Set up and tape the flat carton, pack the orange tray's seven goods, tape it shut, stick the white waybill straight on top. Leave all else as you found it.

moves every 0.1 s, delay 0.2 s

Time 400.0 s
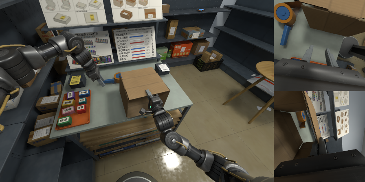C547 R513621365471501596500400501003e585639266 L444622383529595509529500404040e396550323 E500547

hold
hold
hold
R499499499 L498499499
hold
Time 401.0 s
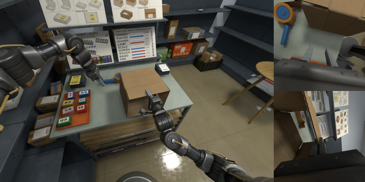C547 R513621364471502596499400502003e585639266 L443622383529595509529500404040e396550323 E500547

R504468516490483494500 L522494476501505494491
R505468516490484493500 L522493476501505494500
R506468517488485492500 L521494476500505494494
R507468517487487490500 L521494476500505494500
R508467518486489488500 L521493477501505494495
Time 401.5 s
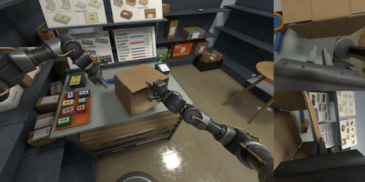C547 R514606373446522581488402518003e611609294 L454619371539592508521500402014e387551319 E500547

R508469517485490487500 L521493476501505494500
R507471516485492487500 L521493476501505494493
R506472514486494486500 L521494475501505493500
R505474513486495485500 L520494477501505494500
R503478510486496485500e474436525 L513496485500503496500
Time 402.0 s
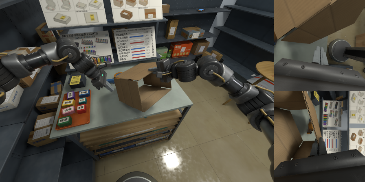C547 R517591381440552561464414537003e610574315 L465616360549587506513500401000e383554316 E500547

R502482508486497485500e471434520 L506497494e499498500
R501487505486498484500e468436515
R500490502486499484500e464438511
R499495497487501484500e462445507
R499497494487502485500e459449504
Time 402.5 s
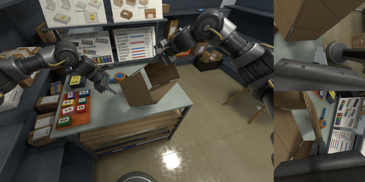C547 R518582385454579541441439553003e594543324 L469614355553585505509500400000e382554316 E500547

R498502490487502485500e455455502
R498505487486502485500e453462499
R498509481486502484500e451471499
R498513477486502484500e452476497
R497517472486503484500e453480495
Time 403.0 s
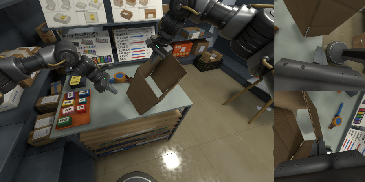C547 R518583381478595520431470566003e573522325 L469614355553585505509500400000e382554316 E500547

R498517472487503486500e456485495
R499511481492502491500e471492497
hold
hold
R502500500499500500500
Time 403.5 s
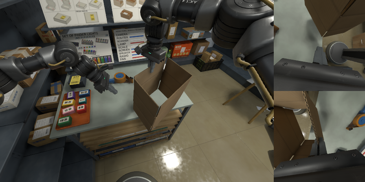C547 R517590370500600501431499572003e557516323 L469614355553585505509500400000e383554316 E500547

hold
hold
R499499499
hold
hold
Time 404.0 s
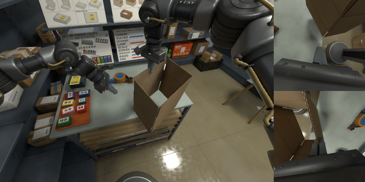C547 R517590370500600500431500572003e556516323 L469614355553585505509500400000e382554316 E500547

B500500494
B500500483
B500500469
R503500499 L502500500 B500500457
L504500500 B500500446
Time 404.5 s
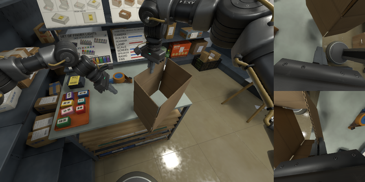C547 R517590370500600500431500572003e558516322 L469614355553585505509500400000e384554318 E500547

R504500500499500500500 B500500437
L502499500 B500500429
R501499499 L501499500500501500500 B500500426
B500500424
B500500421
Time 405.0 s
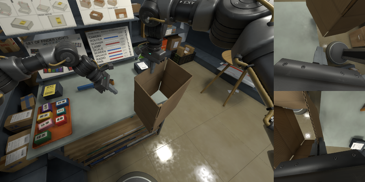C547 R517590370500600500431500572003e556517323 L469614355553585505509500400000e383554316 E500547

B500500424
B500500428
B500500433
B500500441
B500500452
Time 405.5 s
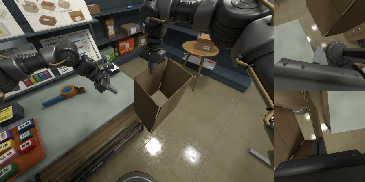C547 R517590370500600500431500572003e559516322 L470614355553585504508499400000e385554319 E500547

L498500499 B500500462
B500500474
R498499499 L498500499 B500500488
R497499499 L497500499500499500500 B504500497
B512500501
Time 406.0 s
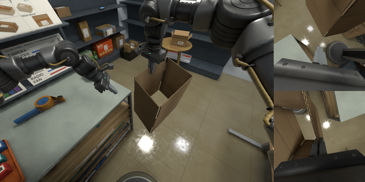C547 R517590370500600500431500572003e556516323 L469614355553585504508500400000e382554316 E500547

B523500501
B534500500
B544500500
B552500500
R500501502 B558500500
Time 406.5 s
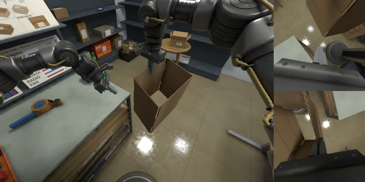C547 R517589370500600500431500572003e556517327 L469614355553585505509500400000e382554320 E500547

B561500500
B564500500
B563500500
B562500499
B557500499
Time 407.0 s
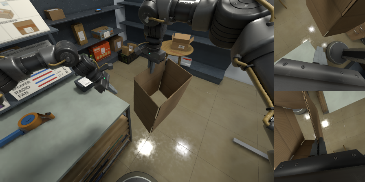C547 R517590370500600500431500572003e556516327 L469614355553585504509500400000e382554319 E500547

B551500500
B542500500
B533500500
B522500500
B511500500
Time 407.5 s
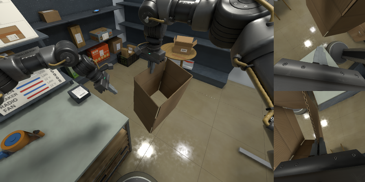C547 R517590369500600499431500572003e556516323 L469615354553585504509499400000e382554316 E500547

B503500502
B500500507
L500498498 B499500514
B499500521
R498500501 B500500527
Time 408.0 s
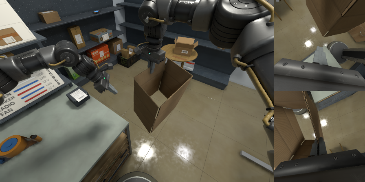C547 R517590370500600500431500572003e555517324 L469614355553585504509500400000e381554315 E500547

L498500500 B500500534
B500500540
B500500546
R499499498 B500500551
B500500557
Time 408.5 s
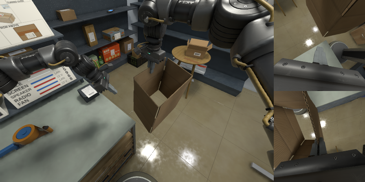C547 R516590370500600500431500572003e555516323 L469614355553585504509499400000e382554315 E500547

B500500562
L499500500 B500500566
R499499499 L499500499 B500500571
B500500575
B500500577
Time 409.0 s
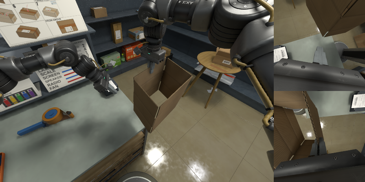C547 R516590370500600500431500572003e552517324 L469614355553585504509499400000e379554312 E500547

B500500579
R500499499500499500500 B500500583
B500500584
B500500585
L499499499 B500500586
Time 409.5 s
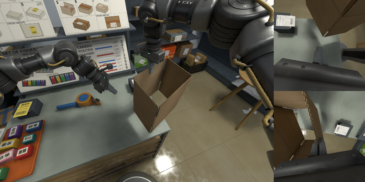C547 R516590370500600500430500571003e552516325 L469614354553585504509499400000e379554312 E500547

B500500586
B500500587
B500500585
B500500585
B500500584
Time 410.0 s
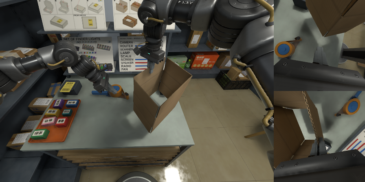C547 R516590370500600500430500571003e552516325 L468614355553585504509499400000e379554312 E500547

B500500582
B500500579
B500500574
B500500570
B500500566
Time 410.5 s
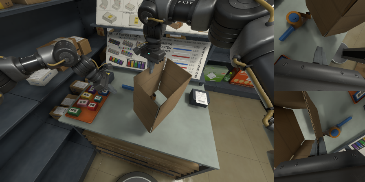C547 R516590370500600500430500571003e555516323 L468614355553585504509499400000e382554315 E500547

L502500500 B500500561
B500500557
B500500551
R502500499 B500500547
B500500539
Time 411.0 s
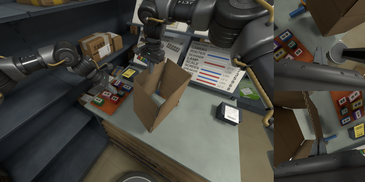C547 R516590370500600500430500571003e553516324 L469614355553585504509499400000e380554313 E500547

B500500534
R502499500 B500500528
R502499500500501500500 B500500522
L501500500 B500500514
R502499499 L502500500 B500500507
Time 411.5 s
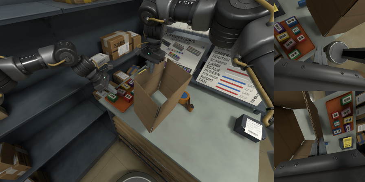C547 R516590370500600500430500571003e555517324 L469614355553585504509500400000e382554315 E500547

hold
hold
hold
hold
hold
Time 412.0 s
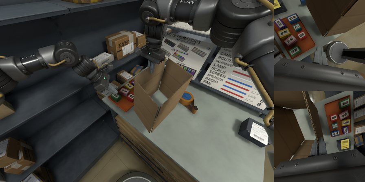C547 R517590370500600500430500572003e556516323 L469614355553585504509499400000e382554316 E500547

R504515503e504505502
R509532506500501500500e507510504
R513542507e507513506
R512540507499501500500e505512504
R508533505e503512504
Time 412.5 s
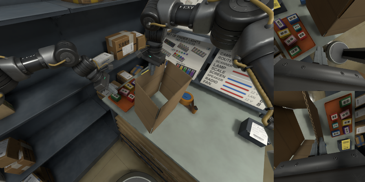C547 R518596371500600500431500572003e558519324 L469614355553585505509500400000e383554316 E500547

R504525502500501499500
R502517501
R501514500500500500514
R501509500
hold
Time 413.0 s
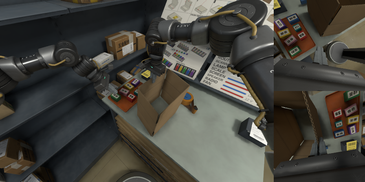C547 R522612373500600500432501573003e560525327 L469614355553585505509500400000e383554316 E500547

hold
R499500501500500500517
hold
hold
hold
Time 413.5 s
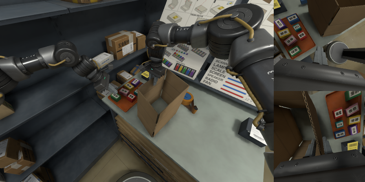C547 R522614373500600500432500573035e560526326 L469614355553585504509499400000e382554316 E500547

R501500500
hold
hold
hold
R500476499 L517495484500501501500
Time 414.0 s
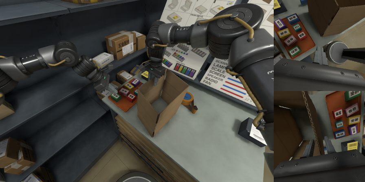C547 R522613373500600500432500573034e560526327 L469614355553585504509499400000e382554316 E500547

R502453500501502500511 L535490468500502502500
R512443500503513501500 L546486459500503503500
R525452498504526502528e526467487 L547486458500503503500
R536464498504538504500e542473486 L547487459500503502500
R541474497504546507522e553479485 L547487460500503502500
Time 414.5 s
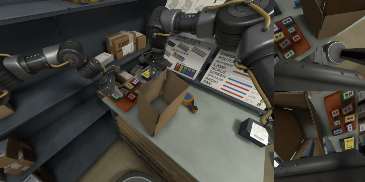C547 R525597373499600502440498580049e565515323 L482611343551586503507500400000e392552321 E500547

R540486495504549509500e561492486 L545487460500504502500
R538493493504548511519e562503486 L542488463500503503500
R535502490503548513500e563513486 L527492475500502502500
R533508489501547515518 L511497489
R529516488500546517500
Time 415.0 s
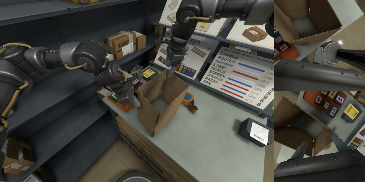C547 R544587371491599513516488598095e594511315 L504604323547588501502500400000e412545328 E500547

R524520489499542517500
R515516492499528512500
R507506497499511505500
hold
R498500500
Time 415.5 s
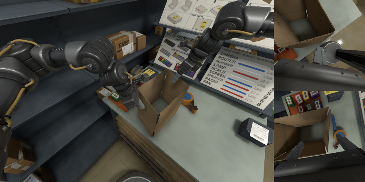C547 R555594366479595523573499568110e615522309 L505604322547588501501500400000e412545328 E500547

hold
hold
hold
L502500501
R500500500
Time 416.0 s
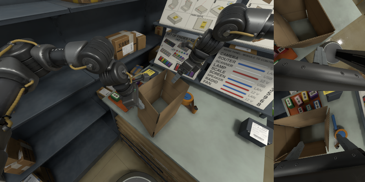C547 R556595366479595523574500568110e615523309 L505604322547588501501500400000e412545328 E500547

hold
hold
hold
hold
R498521502500498500500 L506509504500498500500
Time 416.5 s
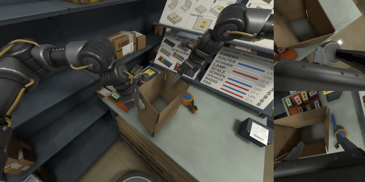C547 R556595366479595523574500568110e615523309 L505604323547588501501500400000e413545328 E500547

R494541503500496500500e498521509 L512518508500496500500
R491542498 L516519513
R488527493 L517513517
R487512487 L518508519
R487504485 L519508517
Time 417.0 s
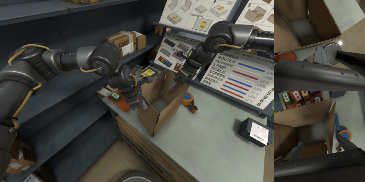C547 R553608366479595522571500570110e614529312 L510610326547588502505500400000e416549329 E500547

R487502486 L519513517
R488504489 L517519518
R488507490 L512526515
R488509491 L508529511e509516500
R486511489 L503528505e507514500
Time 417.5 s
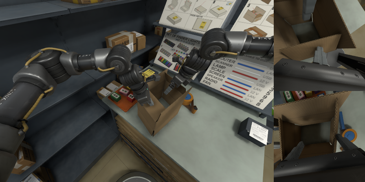C547 R547611360479595523572499570110e612531314 L519617336547588502504500400000e426555330 E500547

R485515487 L500524502
R485520487 L498519500
R486524489 L500515500
R489528490
R491528492e494515506
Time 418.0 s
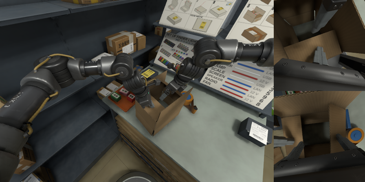C547 R541617355479595523571498570110e610534317 L521623337547588503505501400000e427558331 E500547

R495518494
R497508497
hold
hold
R500501500
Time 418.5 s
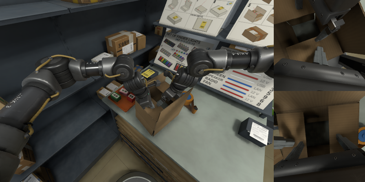C547 R538625352479595523571499570110e608539318 L521625337547588502505500400000e428559330 E500547

L496489499
L490466496
L486447500500503498500
L484441509500507495500
L484448522499510492500
L485455534499511490500
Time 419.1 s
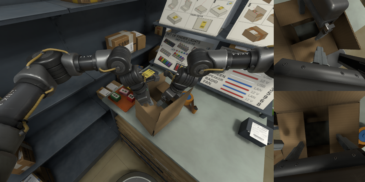C547 R538625352479595522571499570110e608539318 L517611337548588501502500400000e421549330 E500547

L487471544499509489500e484489496
L488485554499505488500
L489498559499502488500
L491505559499500489500
L499518547499500492500
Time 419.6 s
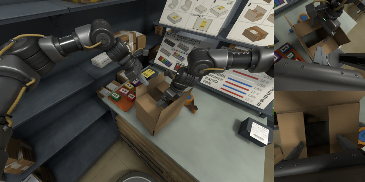C547 R538625352479595522571499570110e608539318 L510594357563577492488500401000e414545329 E500547

L511535528500500495500
L521538505
L524526487
L522511477
L521507474
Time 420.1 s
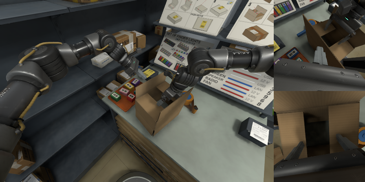C547 R538625351479595522571500570110e608539318 L513606372570570491487500401000e423553330 E500547

L520512474
L519518475
L517525478
L513529483e505515499
L509531487e504515498
